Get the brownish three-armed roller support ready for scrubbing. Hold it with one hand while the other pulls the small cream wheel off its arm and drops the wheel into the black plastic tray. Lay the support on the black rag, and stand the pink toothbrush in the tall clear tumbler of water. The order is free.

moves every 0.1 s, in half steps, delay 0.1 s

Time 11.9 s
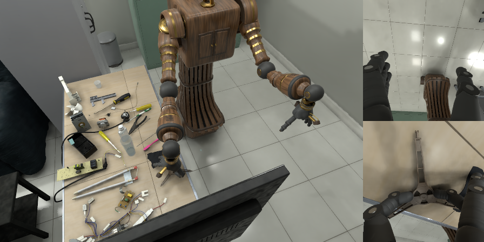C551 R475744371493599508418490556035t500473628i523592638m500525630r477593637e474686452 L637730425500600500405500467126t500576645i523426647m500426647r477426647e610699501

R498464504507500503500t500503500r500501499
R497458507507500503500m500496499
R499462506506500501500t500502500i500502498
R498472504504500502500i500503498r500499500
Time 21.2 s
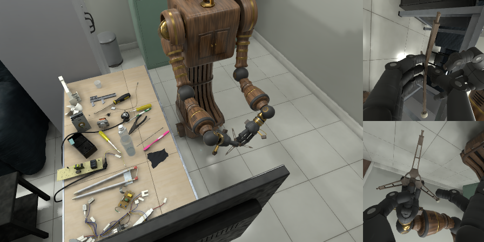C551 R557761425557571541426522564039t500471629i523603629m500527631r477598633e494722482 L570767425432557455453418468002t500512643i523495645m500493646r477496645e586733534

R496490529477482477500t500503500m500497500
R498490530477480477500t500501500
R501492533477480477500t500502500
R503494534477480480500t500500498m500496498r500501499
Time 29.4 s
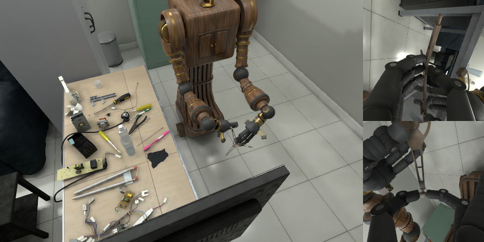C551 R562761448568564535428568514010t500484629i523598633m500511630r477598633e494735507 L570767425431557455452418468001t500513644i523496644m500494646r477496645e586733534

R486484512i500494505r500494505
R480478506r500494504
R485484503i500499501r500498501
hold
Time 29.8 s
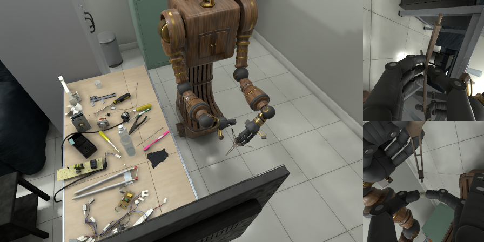C551 R559758450568564535428568514009t500484629i523593637m500511630r477592638e492736509 L570767425431557455452418468001t500513644i523496644m500494646r477496645e586733534

Rr500498501
Rr500496502
R499496498
R486482483492496498500
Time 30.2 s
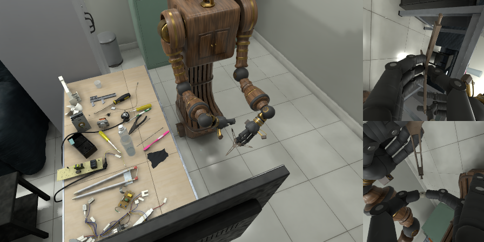C551 R559757450568564535428568514009t500484629i523593637m500511630r477588640e491736509 L570767425431557455452418468001t500513644i523496644m500494646r477496645e586733534

R470466462480492499500
R456450445474490501500
R448440436468488500500
R443436432466488499500
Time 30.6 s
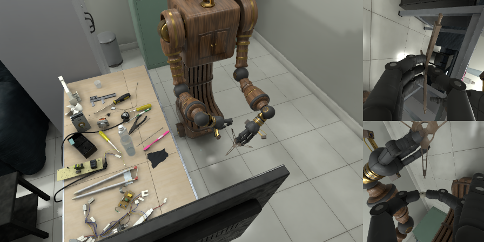C551 R550747438566570527428569496009t500484629i523593637m500511630r477587640e485734499 L570767425431557455452418468001t500513644i523496644m500494646r477496645e586733534

R441436434467488501500
R439438435468486502500
R437440434469488501500
R433442436471490500500
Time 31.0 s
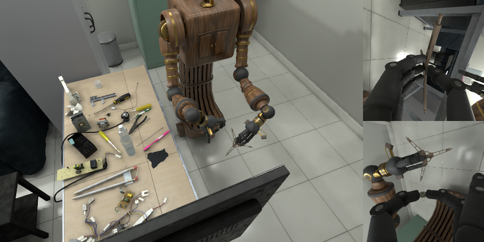C551 R538735425563575517429566474009t500484629i523593637m500511630r477587640e477730490 L570767425431557455452418468001t500513644i523496644m500494646r477496645e586733534

R429442441472490502500
R426444444473490503500
R423446446476490504500
R419448448479492504500
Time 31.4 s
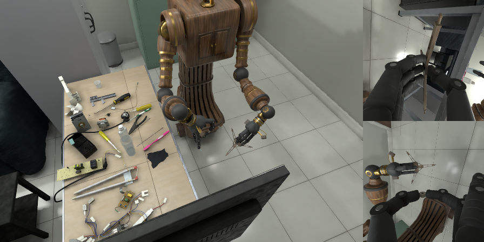C551 R519721410561579505431556454009t500484629i523593637m500511630r477587640e460719477 L570767425431557455452418468001t500513644i523496644m500494646r477496645e586733534

R417450452481494503500
R414452454482494505500
R411452456484494506500
R408456460487496506500
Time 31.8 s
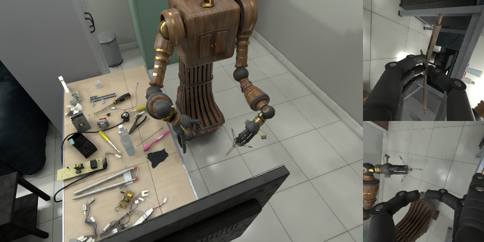C551 R500710399558581497432546443009t500484629i523593637m500511630r477587640e446709471 L570767425431557455452418468001t500513644i523496644m500494646r477496645e586733534

R406458464488498508500
R405460465490498507500
R404462468493498507500
R404462468491500508500
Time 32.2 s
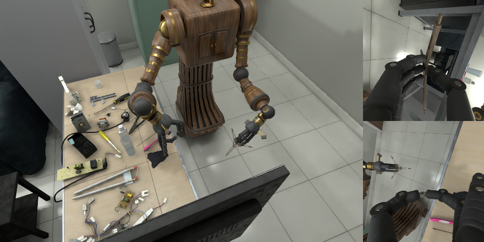C551 R479701391554584492431539439009t500484629i523593637m500511630r477587640e435698468 L570767425431557455452418468001t500513644i523496644m500494646r477496645e586733534

R402462469491500508500
R400466473491500508500
R400470476492500510500
R396476481494502509500
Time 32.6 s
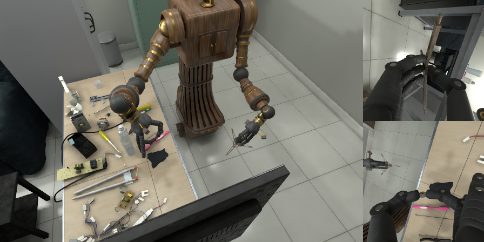C551 R456694384549586486429530437009t500484629i523593637m500511630r477587640e428687466 L570767425431557455452418468001t500513644i523496644m500494646r477496645e586733534

R393482485495504511500
R393490492496504512500
R393498499496506512500
R392506505496508512500
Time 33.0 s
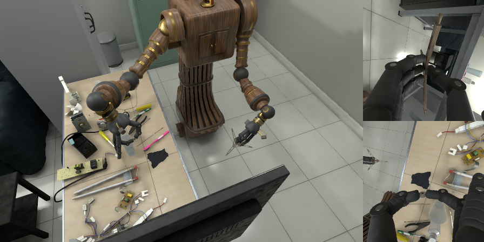C551 R432692382541589482425522438009t500484629i523593637m500511630r477587640e421680468 L570767425431557455452418468001t500513644i523496644m500494646r477496645e586733534

R392514512499508513500
R394522518500510514500
R399528522502510513500
R402534527502512513500
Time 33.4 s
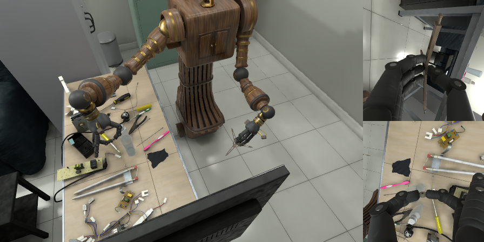C551 R411696385532592479419516443009t500484629i523593637m500511630r477587640e414676472 L570767425431557455452418468001t500513644i523496644m500494646r477496645e586733534

R404538533502514513500
R406542536502512513500
R407544538503512512500
R409544537503514512500
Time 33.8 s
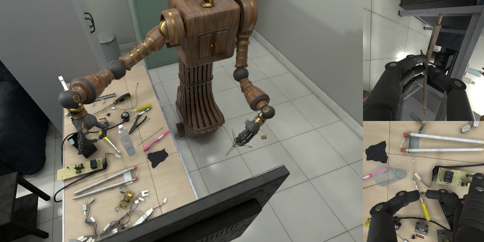C551 R387706393520596479413508452009t500484629i523593637m500511630r477587640e403673484 L570767425431557455452418468001t500513644i523496644m500494646r477496645e586733534

R409544537503514512500
R410544538503514512500
R410546538504514514500
R415548535503512512500
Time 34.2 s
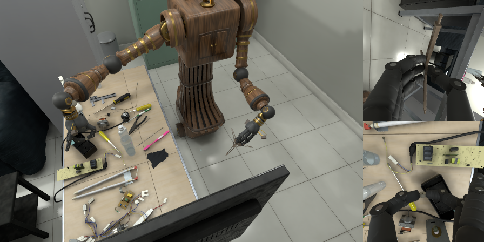C551 R367716402509598480408501462009t500484629i523593637m500511630r477587640e398670490 L570767425431557455452418468001t500513644i523496644m500494646r477496645e586733534

R424552530502512511500
R444554521501508509500
R468554514502504506500 Lt500481491i500509496r500507497
R486550507
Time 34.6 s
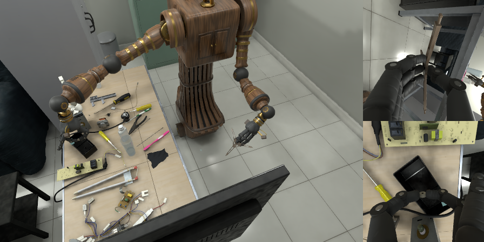C551 R354728407502598481405496468009t500484629i523593637m500511630r477587640e398673491 L570767425431557455452418468001t500513644i523496644m500494646r477496645e586733534

R497542502
R500524500
hold
R500498500
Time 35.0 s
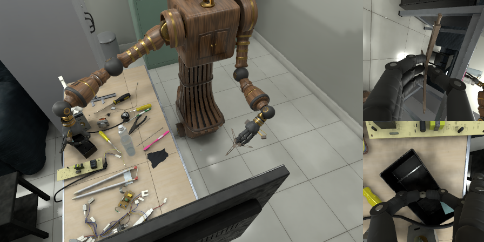C551 R353734407502598481405495468009t500484629i523593637m500511630r477587640e399675490 L570767425431557455452418468001t500512644i523496645m500494646r477496645e586733534

hold
Rt500502499m500497499r500499501
Rt500501500m500499500r500499500
Rt500499500m500501500r500500499
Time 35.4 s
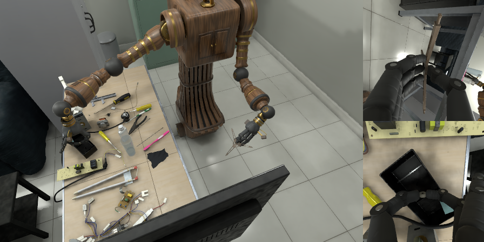C551 R353734407502598481405495468009t500484629i523593637m500511631r477587640e400675490 L570767425431557455452418468001t500512644i523496645m500494646r477496645e586733534

Rt500498500m500502500r500501500
Rt500496500m500503500r500501500
Rt500495500m500504500 Lt500482491r500509496
Rt500494500i500504497m500508500r500507496
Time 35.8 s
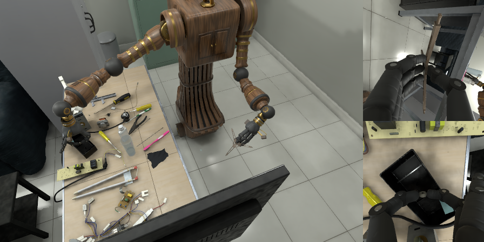C551 R353734407501598481405495468015t500481629i523593637m500514631r477588640e400675490 L570767425431557455452418468001t500513644i523496645m500494646r477496645e586733534

Rt500496500i500505496r500511493
Ri500505496r500511492
Ri500504496
Ri500504496r500504497
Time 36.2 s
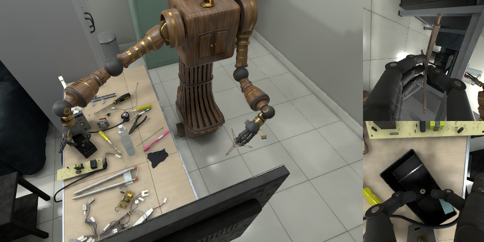C551 R353734407501598481405495468025t500478629i523598634m500521631r477598634e400675490 L570767425431557455452418468001t500513644i523496645m500494646r477496645e586733534

Ri500504496r500504496
Ri500505495
Rr500503497
hold
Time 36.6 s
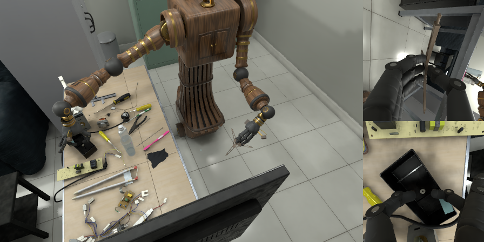C551 R353734407501598481405495468026t500477629i523597634m500521631r477601630e400675490 L570767425431557455452418468001t500513644i523496645m500494646r477496645e586733534

hold
R503472498500502500500
R512444492
R535436477501504497500
R563444458498508494500
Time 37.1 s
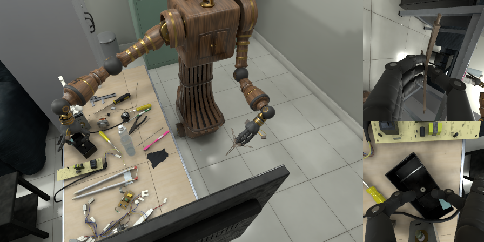C551 R354728406501598481405495469026t500477629i523597634m500521631r477602629e399673490 L570767425431557455452418468001t500513644i523496645m500494646r477496645e586733534

R579460445498510494500
R585472440500512493500
R587474439499512491500
R587474439499510491500
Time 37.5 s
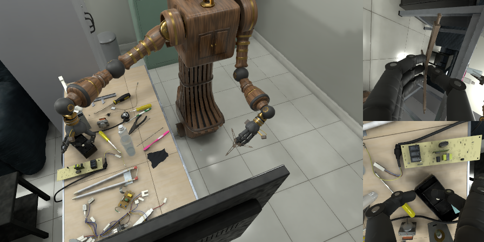C551 R373718393505598480403500477026t500477629i523597634m500521631r477602629e406676480 L570767425431557455452418468001t500513644i523496645m500494646r477496645e586733534

R587474439499510491500
R588476441500512493500
R591480446500512493500
R595482451502512492500
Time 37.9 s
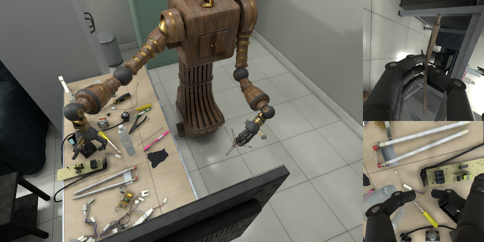C551 R390713381509597479401506484026t500477629i523597634m500521631r477602629e416677471 L570767425431557455452418468001t500513644i523496645m500494646r477496645e586733534

R597484454503512493500
R600486459506512494500
R603490467506514494500
R605494473506514494500
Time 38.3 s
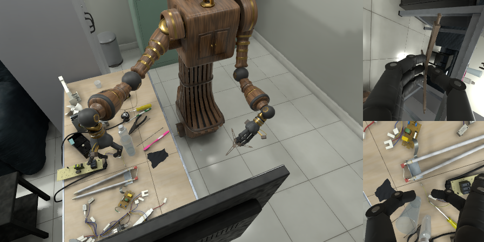C551 R415710370513597481401512496026t500477629i523597634m500521631r477602629e432678459 L570767425431557455452418468001t500513644i523496645m500494646r477496645e586733534

R605500480508514494500
R605502485510514493500
R607504491511514495500
R609508497514514496500
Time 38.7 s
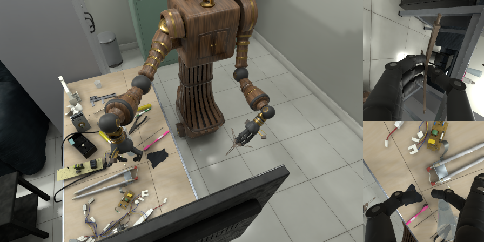C551 R438710366515598486402516508026t500477629i523597634m500521631r477602629e445679454 L570767425431557455452418468001t500513644i523496645m500494646r477496645e586733534

R608512503514514496500
R607514505514514496500
R607516508514514496500
R608516510516514494500
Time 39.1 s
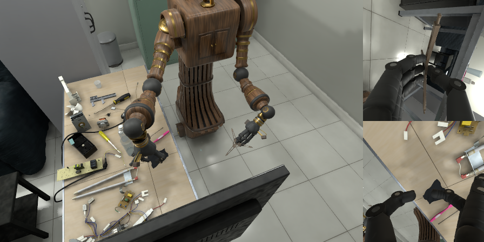C551 R462713367517598495404518520026t500477629i523597634m500521631r477602629e458681451 L570767425431557455452418468001t500513644i523496645m500494646r477496645e586733534

R605516509516514494500 L500500500498500501500
R606516511514514496500 L500500500497500502500
R604522515514514496500 L501500502494502502500
R602526519516514494500 L500498500494502502500
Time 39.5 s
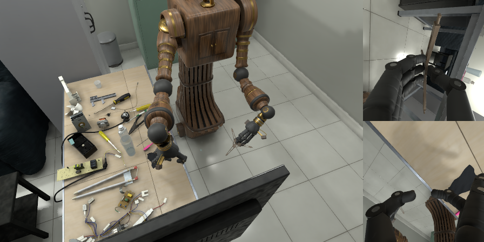C551 R483716369520598503407518532026t500477629i523597634m500521631r477602629e469681450 L570767425431556455453417469001t500513644i523496645m500494646r477496645e586733534

R599532523517516493500 L500500500494502502500i500510495m500512494r500509495
R597538526517516493500 L500500500494502502500
R592544533516516492500 L500500500495502503500
R588548538516518492500 L500498500495502503500
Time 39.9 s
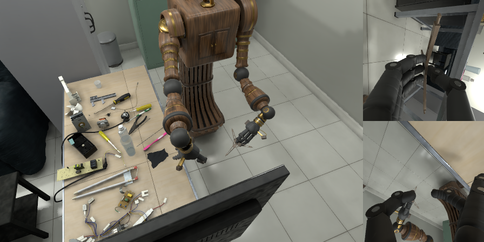C551 R509725375526596514413517546026t500477629i523597634m500521631r477602629e482683451 L570767425429553453454415474001t500513644i523496645m500494646r477496645e587733535

R583554541517518493500 L500498500496500501500
R576558545517516493500 L500500500496500501500
R569564550518516491500 L499500498497502502500
R563568551518518491500 L500500500497502502500
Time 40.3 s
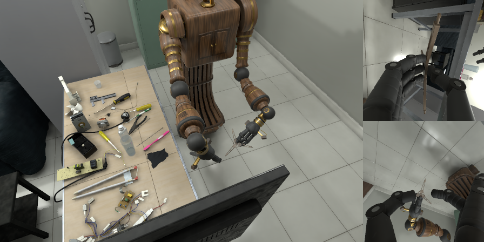C551 R525735383532592521420514558026t500477629i523597634m500521631r477602629e488689454 L570767425428551452455414477001t500513644i523496645m500494646r477496645e587733535

R558570555516518492500
R553572558515518490500
R552574559515518490500
R549574559516516492500
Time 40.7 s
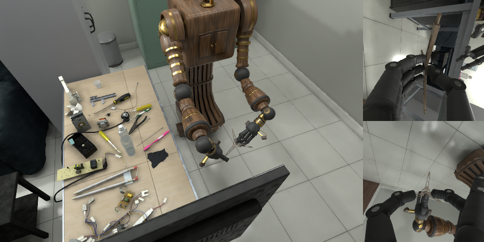C551 R538751395542586528430511570026t500477629i523597634m500521631r477602629e491702462 L570767425427549452455413479001t500513644i523496645m500494646r477496645e588733535

R547574560516516492500
R545572556516516492500
R536556546512514492500
R525538534508510494500
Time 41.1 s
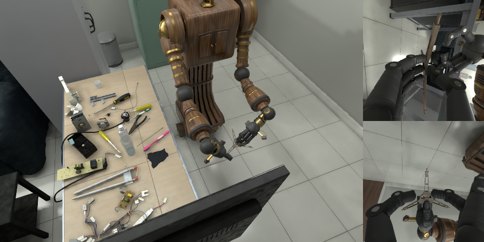C551 R549768409551580532440506580026t500477629i523597634m500521631r477602629e493712471 L570767425427549452455413479001t500513644i523496645m500494646r477496645e588733535

R512520518
hold
hold
hold
R511504509499502496500
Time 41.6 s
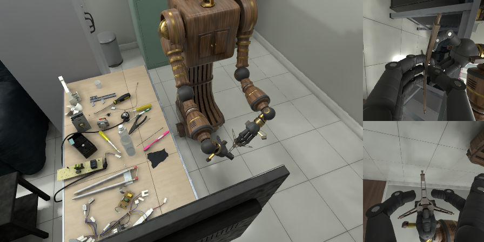C551 R553773413554577533444504582026t500477629i523597634m500521631r477602629e494715474 L570767425427549452455413479001t500513644i523496645m500494646r477496645e588733535

R521510517500504493500
R522512519499504496500
R518512512
R513514508501502497500
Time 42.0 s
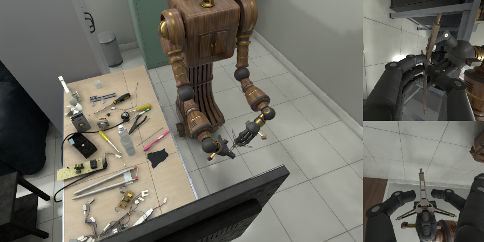C551 R557775416557576531446507584026t500477629i523597634m500521631r477602629e495718478 L570767425427549452455413479001t500513644i523496645m500494646r477496645e588733535

R511512505
R505508504500500500500
hold
R500498500
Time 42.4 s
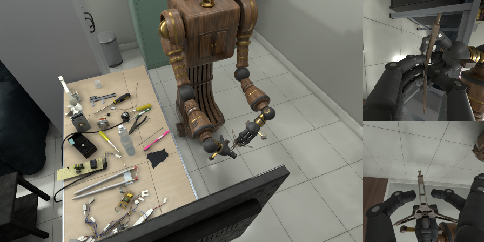C551 R558778417558575531446507584026t500477629i523597634m500521631r477602629e496718478 L570767425427549452455413479001t500513644i523496645m500494646r477496645e588733535

Rt500504500m500495500
Rt500505500
Rm500495500
Rt500504500m500495500
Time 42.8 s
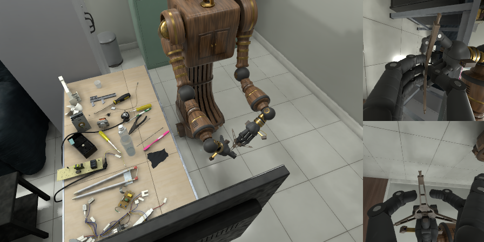C551 R558778417558575531446507584018t500481629i523597634m500517631r477602629e496718478 L570767425427549452455413479001t500513644i523496645m500494646r477496645e588733535

Rt500503500m500495500
Rt500503500m500495500
Rt500503500m500495500
Rt500504500m500495500
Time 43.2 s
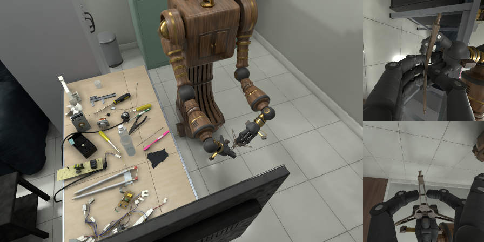C551 R558778417558575531446507584011t500483629i523597634m500512631r477602629e496718478 L570767425427549452455413479001t500513644i523496645m500494646r477496645e588733535

Rt500501500m500499500
Rt500502498i500504496m500495497r500499501
Rt500505496i500501499m500490493r500495504
Rt500507495i500498502m500487491r500494505
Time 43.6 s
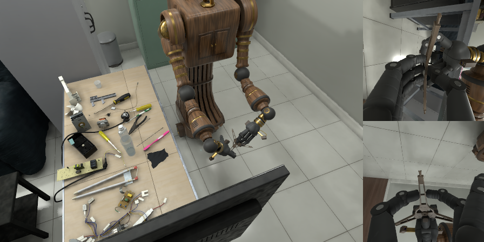C551 R558778417558575531446507584007t500485629i523597634m500510630r477601630e496718478 L570767425427549452455413479001t500513644i523496645m500494646r477496645e588733535

Ri500496503r500494505
Rt500508496i500495503m500488493r500494505
Ri500495503m500488494r500493505
Ri500494504r500493505
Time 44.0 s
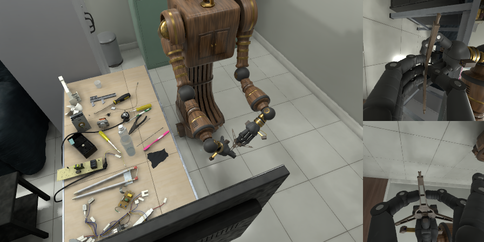C551 R558778417558575531446507584006t500486628i523591638m500509630r477594636e496718478 L570767425427549452455413479001t500513644i523496645m500494646r477496645e588733535

Ri500493504r500493504
Ri500493504r500493504 Lt500486494i500508496m500509496r500506497
Rr500493504 Lt500495498i500503499m500503499r500502499
Ri500495503r500493504 Lt500501500i500499500m500499500r500499500
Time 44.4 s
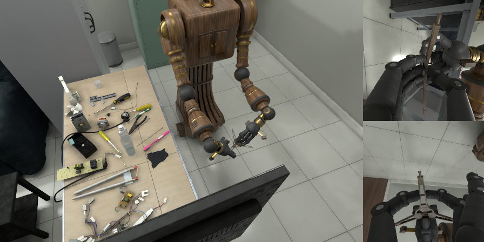C551 R558778417558575531446507584006t500486628i523584642m500509630r477585641e496718478 L570767425427549452455413479002t500513644i523496645m500493646r477496645e588733535

Ri500495502r500493503 Lt500502500i500498500m500498500r500498500
Lt500503500i500497500m500497500r500497500
Lt500504500i500496500m500496500r500496500
Ri500498501r500499501 Lt500514500i500484501m500485500r500484501
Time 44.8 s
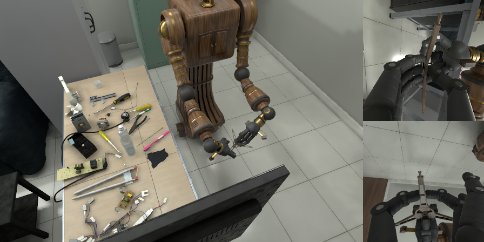C551 R558778417558575531446507584006t500486628i523579644m500509630r477578644e496718478 L570767425427549452455413479008t500516644i523493645m500490646r477493645e588733535

Lt500519500i500480501m500480500r500480501
Lt500514500r500482501
Lt500507500i500488500r500488500
Li500493500r500494500
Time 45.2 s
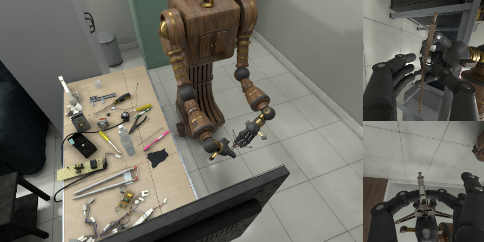C551 R558778417558575531446507584006t500486628i523578645m500509630r477578645e496718478 L570767425427549452455413479042t500531645i523474646m500472646r477473646e588733535

hold
hold
hold
R483510489m500486492
R467518476t500508495m500486491
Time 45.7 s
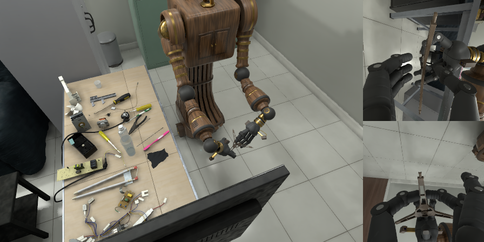C551 R558778417558575531446507584006t500486628i523578645m500509630r477578645e496718478 L570767425427549452455413479043t500531645i523470646m500470646r477471646e588733535

R460510469498496501500
R461490466494490506500
R463454467492482513500
R468424466488476518500
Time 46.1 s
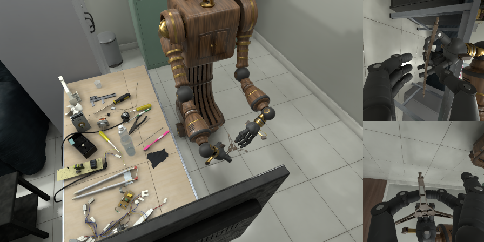C551 R551779411556577532443507582006t500486628i523577645m500509630r477578645e493713471 L570767425428549452455413479043t500531645i523470646m500470646r477471646e588733535

R471410464486472519500
R470408462487470521500
R467412462487468521500
R467420465488468518500
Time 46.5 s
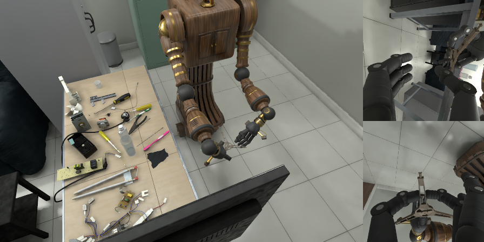C551 R542759402535588534424505565006t500486628i523577645m500509630r477578645e496701463 L570767425427549452455413479043t500531645i523470646m500470646r477471646e588733535

R462428465487470516500
R457436464486468514500
R454446463486466512500
R452454465488466511500
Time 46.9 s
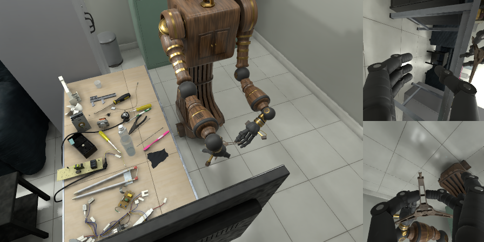C551 R533744394516594530410501544006t500486628i523577645m500509630r477578645e497690457 L570767425427549452455413479043t500531645i523470646m500470646r477471646e588733535

R448464465487468509500
R443472466486466507500
R441478465486466507500
R442480464486466507500
